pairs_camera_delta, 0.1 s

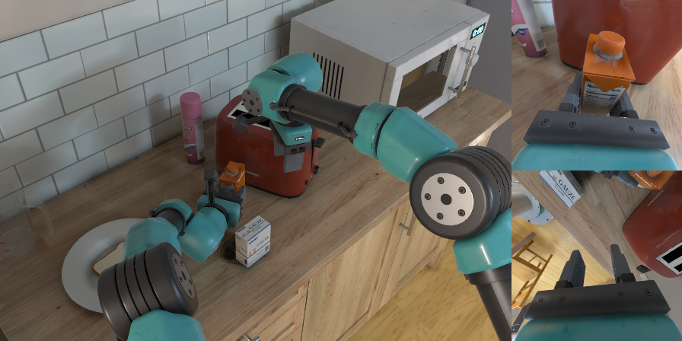R 67 -27 1049, -2 75 67, -31 -64 70, 43. L -58 51 1216, 32 -49 81, 95 23 -23, 42. Camera 901, 1 -75 -66

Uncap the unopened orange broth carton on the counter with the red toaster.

R: position x=-4 y=+1 z=+0 | L: position x=-1 y=+0 z=-4 rotation rx=+0.5 ry=+1.1 rz=+1.0 grip=-1
